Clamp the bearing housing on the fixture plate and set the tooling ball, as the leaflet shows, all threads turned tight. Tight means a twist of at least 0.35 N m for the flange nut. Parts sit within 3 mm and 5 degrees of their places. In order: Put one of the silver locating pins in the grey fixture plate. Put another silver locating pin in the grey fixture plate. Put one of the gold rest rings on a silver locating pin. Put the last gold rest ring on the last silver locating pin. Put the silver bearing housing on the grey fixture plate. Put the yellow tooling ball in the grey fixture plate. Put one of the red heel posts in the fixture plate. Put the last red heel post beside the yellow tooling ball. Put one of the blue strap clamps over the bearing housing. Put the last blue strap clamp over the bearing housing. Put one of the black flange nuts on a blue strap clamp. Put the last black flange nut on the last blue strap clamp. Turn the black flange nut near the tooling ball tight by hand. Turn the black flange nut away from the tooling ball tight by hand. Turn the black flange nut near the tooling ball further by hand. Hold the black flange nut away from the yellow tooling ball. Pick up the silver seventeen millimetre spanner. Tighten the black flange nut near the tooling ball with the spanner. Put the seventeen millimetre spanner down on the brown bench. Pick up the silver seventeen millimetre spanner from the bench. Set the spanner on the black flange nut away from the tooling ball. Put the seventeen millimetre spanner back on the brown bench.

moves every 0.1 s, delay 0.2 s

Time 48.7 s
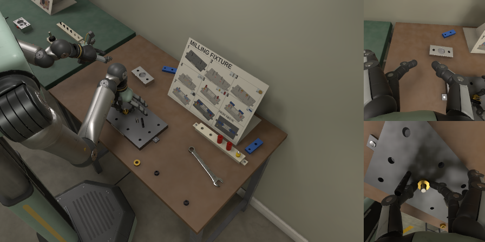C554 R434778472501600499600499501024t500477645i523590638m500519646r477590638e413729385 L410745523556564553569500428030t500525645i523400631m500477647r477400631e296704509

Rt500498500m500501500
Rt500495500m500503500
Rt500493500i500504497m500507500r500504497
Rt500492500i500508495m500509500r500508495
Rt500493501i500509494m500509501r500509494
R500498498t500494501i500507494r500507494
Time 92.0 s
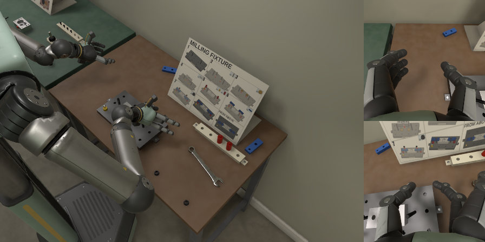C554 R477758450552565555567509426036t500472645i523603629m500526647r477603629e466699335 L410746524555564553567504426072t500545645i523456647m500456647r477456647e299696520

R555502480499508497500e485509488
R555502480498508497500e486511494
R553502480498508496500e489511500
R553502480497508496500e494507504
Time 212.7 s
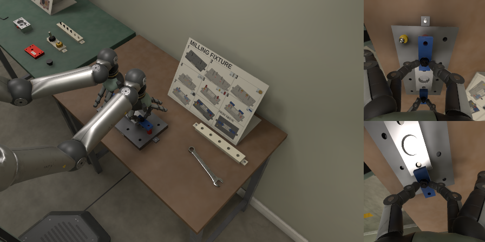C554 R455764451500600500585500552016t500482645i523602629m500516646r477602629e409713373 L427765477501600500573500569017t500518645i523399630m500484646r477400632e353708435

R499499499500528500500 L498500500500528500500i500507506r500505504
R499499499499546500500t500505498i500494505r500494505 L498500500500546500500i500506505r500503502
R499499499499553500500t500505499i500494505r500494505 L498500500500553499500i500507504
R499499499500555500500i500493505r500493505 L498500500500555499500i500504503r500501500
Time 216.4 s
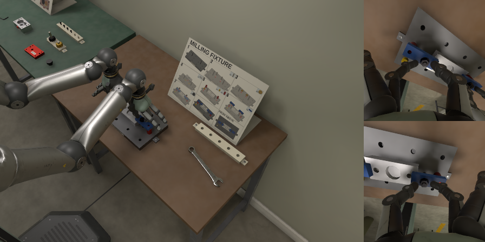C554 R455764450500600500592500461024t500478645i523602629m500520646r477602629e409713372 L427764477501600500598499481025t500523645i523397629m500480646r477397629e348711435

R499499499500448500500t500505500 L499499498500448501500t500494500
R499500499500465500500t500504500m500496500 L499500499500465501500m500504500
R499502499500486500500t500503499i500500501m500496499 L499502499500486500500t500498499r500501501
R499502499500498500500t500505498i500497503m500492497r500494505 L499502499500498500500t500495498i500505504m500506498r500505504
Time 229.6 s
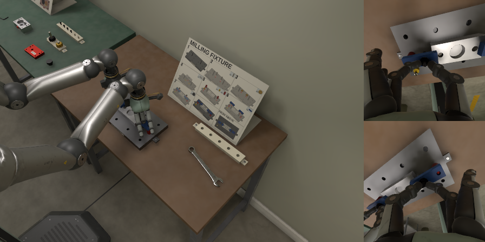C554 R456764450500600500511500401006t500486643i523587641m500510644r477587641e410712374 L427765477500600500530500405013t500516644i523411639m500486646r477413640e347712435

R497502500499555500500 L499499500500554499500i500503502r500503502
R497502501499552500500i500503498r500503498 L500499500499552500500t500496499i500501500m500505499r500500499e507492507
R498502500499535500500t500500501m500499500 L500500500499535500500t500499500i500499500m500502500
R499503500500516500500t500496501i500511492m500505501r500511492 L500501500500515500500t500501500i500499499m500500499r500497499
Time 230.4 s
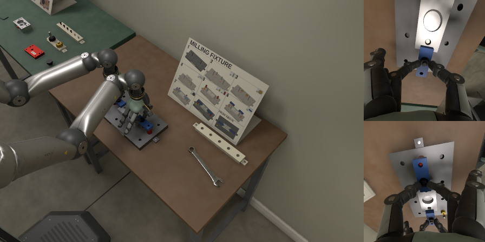C554 R455765450500600501425501434016t500482644i523596635m500516645r477596635e410707380 L427765477500600500439500421015t500517644i523416642m500485645r477413641e348711436

Rt500499501i500503497m500501501r500503497 Lt500503500m500497500
R499496499500499500500m500499500 L499497499500498500500t500503500m500498500r500496497
R499495499500495500500t500501500 L499495499500494500500i500495497r500493495
R500496499500477500500i500503497r500503497 L500496500500477500500i500489493m500499500r500485489
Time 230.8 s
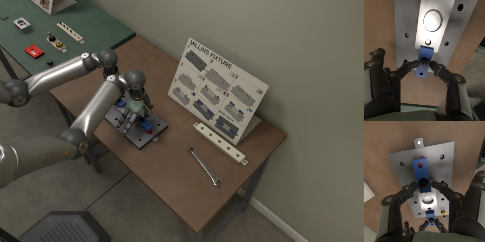C554 R455765450500600501425500434027t500477645i523601631m500521647r477601631e410707380 L427765477500600500439500420020t500520645i523416642m500482646r477415643e348711436

R500498498500457500500 L499499499500457500500i500486491m500498501r500486490
R499499498501447500500 L498499499500447500500i500488491r500490492
R499499498501445500500 L498499499500445500500i500492494
R500499499501445500500 L499499499501445501500r500496497
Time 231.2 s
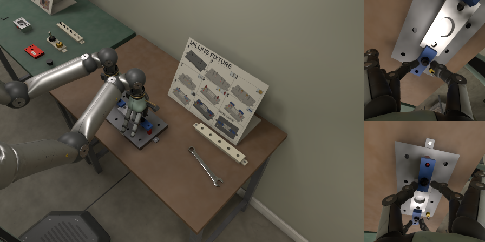C554 R455764450500600500461500408025t500478645i523600631m500521646r477600631e411709378 L427765477500600499481499402023t500521645i523404634m500481646r477406637e347712435

R500499499501445500500 L499499499501445501500i500496496r500495496
R500499499501446500500 L499499500500446500500i500497497
R499499499500446500500 L499499499500446500500r500496497
R499499500501445500500 L499499498500445501500r500496497
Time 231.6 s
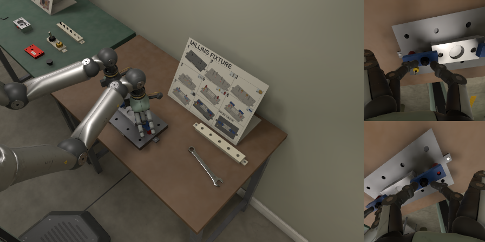C554 R456764450500600500543500410025t500478645i523600631m500521646r477600631e410712374 L427764477500600500560500420024t500522645i523399631m500480647r477404635e347712435

R499499500501445500500 L499499499500445501500r500496497
R499499499501446500500 L499499499500446500500r500496496e506495501
R499499499501446500500 L499499498500446501500t500499500m500501500
R499499500500446500500 L499499498500446501500t500496500m500505500
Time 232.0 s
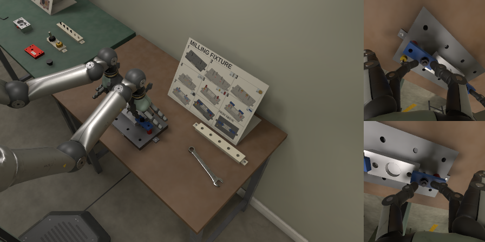C554 R455764450500600500596500472025t500478645i523600631m500521646r477600631e409713372 L427764477501600499600499492024t500522645i523400632m500480647r477400632e349711435

R499499500500447500500 L499499499500447501500
R499501499500465500500 L499501499500465500500t500496500
R499503499500486500500 L499502499501486500500t500498500i500498498m500503499
Lt500495499i500501500m500508497r500504503
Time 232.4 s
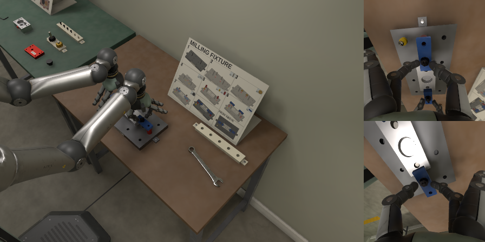C554 R455764451500600500586499550025t500478645i523600631m500521646r477600631e409713373 L427765477501600499574500567016t500518645i523400632m500484647r477398629e352708435

R499500499500504500500 L498499499500504500500i500504503m500509497r500506505
R499499499500519500500 L499499500500519500500t500495498i500505504r500506505
R499499499500533500500 L499499500500533500500i500503502r500506505
R499499499500540500500 L498499500500540500500i500501501r500506505
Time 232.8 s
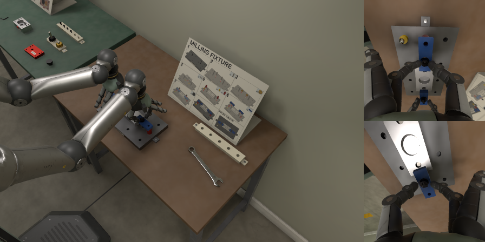C554 R455765450500600500588500547025t500478645i523600631m500521646r477600631e409713373 L427765477501600500576500564013t500517645i523406636m500487646r477402632e352708435

R499499499500541500500 L498500500500541500500t500496499r500507504
R499499499500541500500 L498500500500541499500i500499499r500507504
R499500499500541500500 L499501500500541499500r500507504
R499500499500541499500 L499501500500541500500
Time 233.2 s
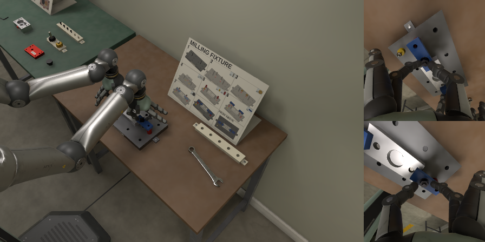C554 R455765450500600501599500489025t500478645i523600631m500521646r477600631e409714372 L427765477500600500599500510012t500516644i523409639m500487646r477409638e350710435

R499499499499539499500 L499502500500540500500t500498499i500501500m500504499
R500499499499526500500 L499502499500527500500t500499500i500500501m500501500r500499500
R500499500500511500500 L498502499500511500500t500501500m500498501r500497498
L498502499500503499500t500502501i500499500
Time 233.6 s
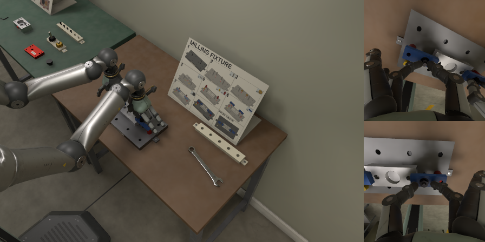C554 R455765450500600500576500436025t500478645i523600631m500521646r477600631e409713372 L427765477500600500588500453008t500514644i523410639m500489645r477414641e348712435

Lt500503500m500497500
Lm500497500
Lt500504500m500496500
L499500499t500505500m500496500
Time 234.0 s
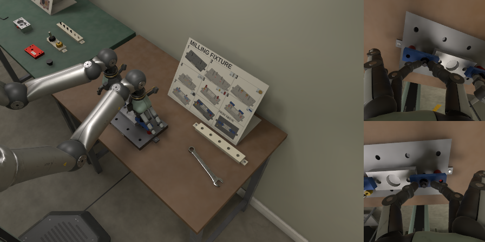C554 R456765450500600500573500432025t500478645i523600631m500521646r477600631e409713373 L427765477501600500585499448012t500516644i523408638m500486645r477412639e347712434

hold
Lr500499500
L499499499500500500500t500501501i500495496m500498501r500493496
Lm500498501r500491494
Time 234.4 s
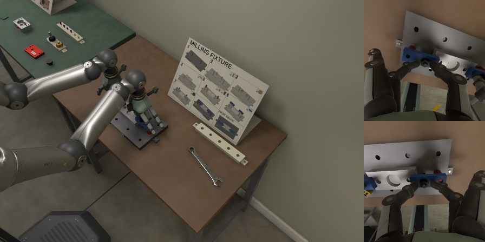C554 R456765450500600500573500432025t500478645i523600631m500521646r477600631e409713373 L427765477501600500586499448021t500521644i523409639m500482645r477411639e347712434

R499497499500499500500 L499497499500499500500m500498501r500490493
R499496499500496500500 L499495499500495500500i500490492r500493494
R499496499500482500500 L499496500500482500500r500495496
R499498499500467500500 L499498500500468500500
R499499499500461500500 L499499499500461500500t500501500m500499500r500498498
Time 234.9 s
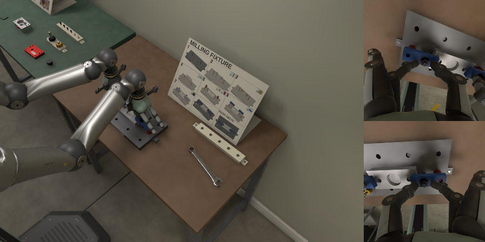C554 R455764450500600500575500434025t500478645i523600631m500521646r477600631e409713373 L427765477501600500587499451023t500522645i523406636m500481646r477401632e347712434

R499499499501459500500 L500499498500459501500
R499499499501459500500 L499499498500459501500i500499499e507494501
R499500499500459500500t500502500i500503498m500499500r500502498 L499499499500459500500r500497497
R499499500500459500500t500505500m500495500 L499499499500459500500
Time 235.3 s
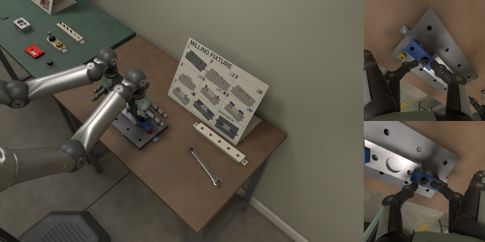C554 R455764450500600500599500483025t500478645i523600631m500521646r477600631e409714372 L427764477501600500600499504025t500522645i523398630m500480646r477399631e349711435

R499499500500461500500 L499499499500461500500r500496496
R499501499500474501500t500505500m500495500r500503497 L499501499500473501500
R499502499500489501500t500503499i500499500m500496499r500503497 L499502499500489501500r500496496
R499501499501498500500t500501500i500501500m500499500 L499501499500499500500r500496496
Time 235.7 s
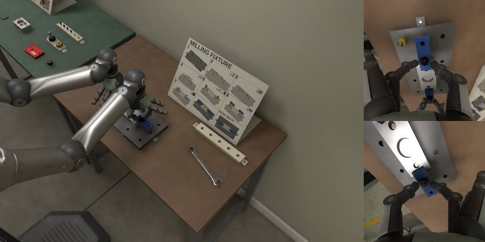C554 R455764451501600500590499544019t500481645i523602630m500518647r477599632e409713372 L427764477501600500579499562025t500522645i523399630m500480646r477400632e352709435

R499500499500505500500t500502499m500498499 L498500499500505500500
R499500499500522500500t500505499i500498502m500493498r500501499 L498499499500521500500
R499500499500539500500t500506498i500494505m500492497r500498502 L498498500500539499500
R499500498500548500500i500494505r500496503 L498499501500548499500
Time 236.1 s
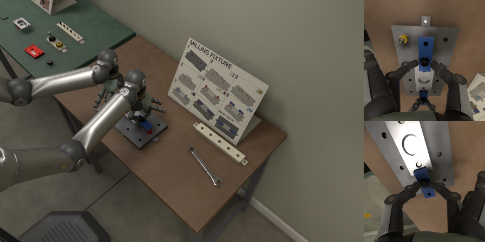C554 R455765450500600500588500547014t500483645i523603629m500515646r477599633e409713372 L427765477500600500577500564025t500522645i523399630m500480646r477400632e352708435

R499500499499550500500i500494505r500495503 L499499500500550499500
R499500499499550499500i500494505m500494498r500496503 L499499499500550500500
R499500498499550499500i500493505r500494504 L499499500500549500500
R499501498500550500500i500493504r500493504e501498502 L499499500500549499500
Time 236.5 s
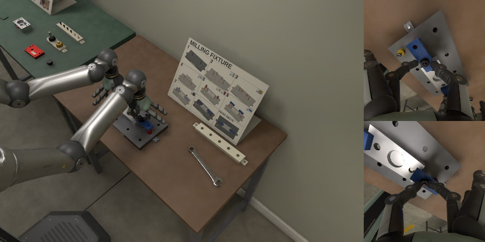C554 R455765450499600501599501487011t500485644i523597634m500514646r477594636e409713372 L427765477500600500600500507025t500522645i523399630m500480646r477400632e349711435

R499502498500549500500i500494504r500496503 L499499500500549499500
R498502499499550500500i500494504r500496502 L499499500500549499500
R498502499499547500500i500494503r500496502 L500499500500546499500
R498502499499532500500t500501500i500499500m500500501r500500499 L500500500500532499500
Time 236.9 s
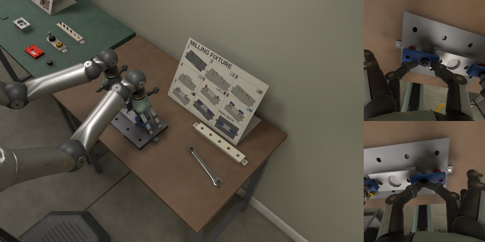C554 R456764450500600501563501422006t500486644i523589639m500511644r477588640e409713372 L427765477500600500577500436025t500522645i523399630m500480646r477400632e347712435

R498502499500514500500t500495501i500510493m500505502r500511493 L499499500500513500500
Rt500492501i500516489m500509502r500513491 L499499499500503500500
Rt500491501i500515489m500510502r500513491
Rt500492501i500510493m500509502r500506495
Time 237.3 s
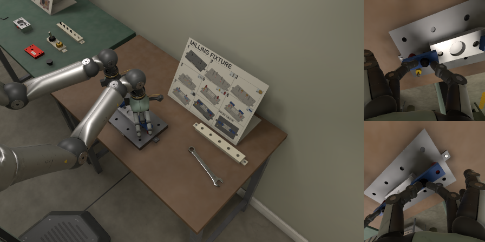C554 R456764450500600501519501402007t500486644i523587640m500511644r477588640e410712374 L427765477500600500539500408025t500522645i523399630m500480646r477400632e347712435

Rm500504501
R499499499500500500500t500498500m500501500r500504496
Rt500500501r500503497
Rt500501500r500503497
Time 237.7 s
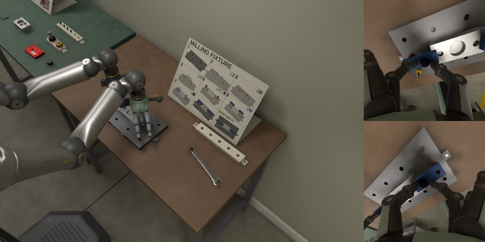C554 R455765450500600501519501402026t500477645i523603629m500521647r477600632e410712374 L427765477500600500539500408025t500522645i523399630m500480646r477400632e347713435

Rr500503498
R499498499 L499498500t500502500m500498500
R499491498501500499500r500504497 L499492500501500499500m500497500
R500484496503499498500r500502498 L497485499502500497500
R504481488504496495500 L490480499504499493500
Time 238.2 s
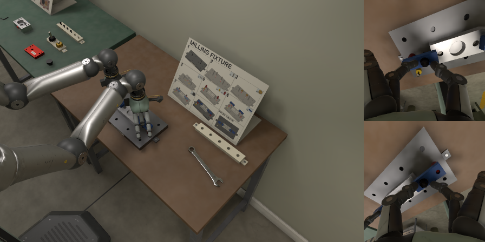C554 R455764450500600501519501402025t500477645i523603629m500521646r477601631e410712373 L427765477500600500539500408027t500523645i523399630m500479646r477400632e346713435

R510481477505493491500r500501499 L482479501506497489500
R515486463506488487500 L470481502509494485500i500498498
R520492453507484484500 L459485503512491481500
R522494447507483483500 L452486504514490478500
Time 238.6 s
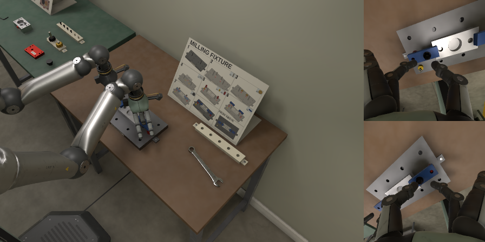C554 R458758445508599507525505403025t500478645i523603629m500521646r477600631e412717365 L424758478511599506540501409030t500524645i523399631m500477646r477400632e339718432

R524494445506482483500 L447486505515489477500
R525496445504481484500 L444487506514488478500e421514469
R525498446501481486500 L444488506513488480500
R526500446498481489500 L443490507511487484500
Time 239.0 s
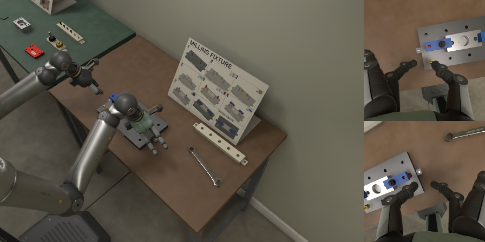C554 R468754423529593522550505414025t500478645i523603629m500521646r477602630e407727339 L404751480538588528554503416030t500524645i523399631m500477646r477400632e309731420

R527502446494482492500 L444492507509487488500
R527504445490482495500 L448495507506487492500
R527504447488483497500 L453496506504488495500e454484496
R526505449486484499500 L460497505504490498500
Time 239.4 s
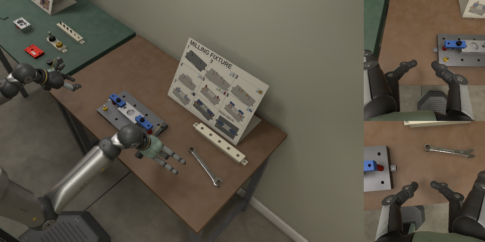C554 R481754397536589529575491434025t500478645i523603629m500521646r477602630e388732336 L377746483550569551571500430030t500524645i523399631m500477646r477400632e270728410

R524505452486485500500 L467497504503492499500
R521504459487488500500 L475498503502493499500
R516503467490490500500 L481499502502495499500
R512502474492492500500e512498496 L489500501
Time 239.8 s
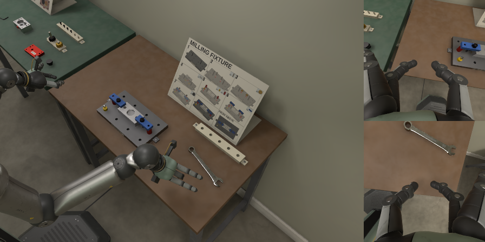C554 R492756377532592520587480455025t500478645i523603629m500521646r477602630e392731336 L362745485546566560580500439030t500524645i523399631m500477646r477400632e259724408

R507501483494495500500
R504500491497498500500 L499499500
hold
R499499499500500500500
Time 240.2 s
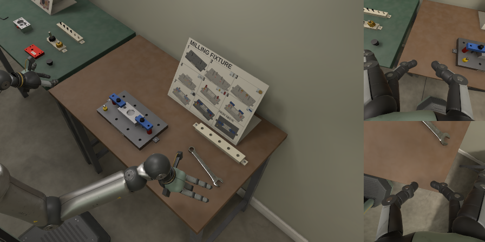C554 R498758366530595512592475469025t500478645i523603629m500521646r477602630e398731333 L357744486544564563582500443030t500524645i523399631m500477646r477400632e256722406

hold
hold
Rt500494502m500506502
R499499500t500477506m500523505
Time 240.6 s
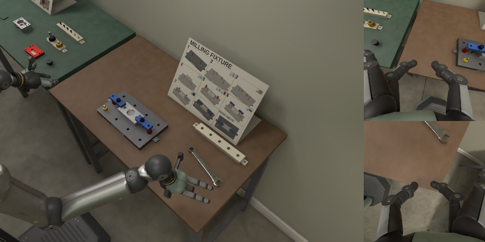C554 R498758365530595511592475470025t500478645i523603629m500521646r477602630e398730333 L357744486543564563582500443030t500524645i523399631m500477646r477400632e256722406

Rt500459503m500541503
Rt500453498m500545498
Rm500533495
Rt500479495
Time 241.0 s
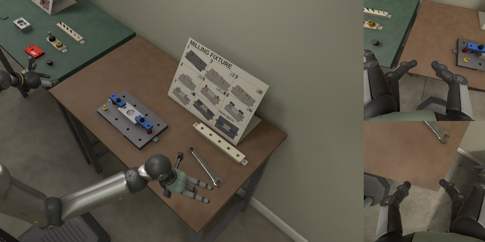C554 R498758365530595511592475470079t500453650i523603629m500549652r477602630e398730333 L357744486543564563582500443030t500524645i523399631m500477646r477400632e256722406

Rt500490497
hold
Rt500498499
B503501508
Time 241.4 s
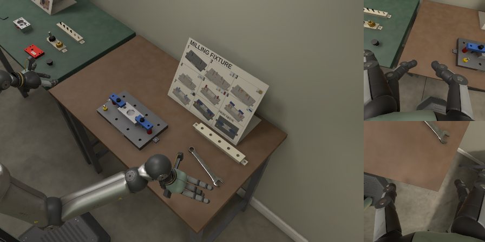C554 R498758365530595511592475470126t500426646i523603629m500573647r477602630e398730333 L357744486543564563582500443030t500524645i523399631m500477646r477400632e256722406

B508504524
B512508541
B516512554
B519514561
